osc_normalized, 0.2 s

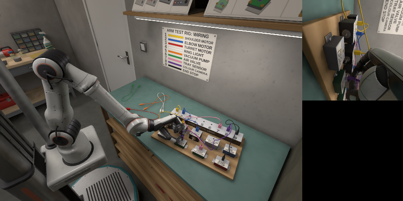R 584 -293 63, 41 -75 -52, 91 40 14, 0, tips 24 52 154, 26 79 156, 9 65 87, -15 62 78, -32 60 70. Base. Camera 191 -675 731, 38 70 -60, 85 -52 -7

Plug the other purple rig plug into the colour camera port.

[-0.001, 0.003, -0.013, 0.000, 0.000, 0.000, 1.00, -0.001, -0.007, 0.000, 0.002, 0.007, 0.000, 0.000, -0.001, 0.009, -0.002, 0.000, 0.007, 0.003, 0.000, 0.009, 0.000, 0.000, 0.000]
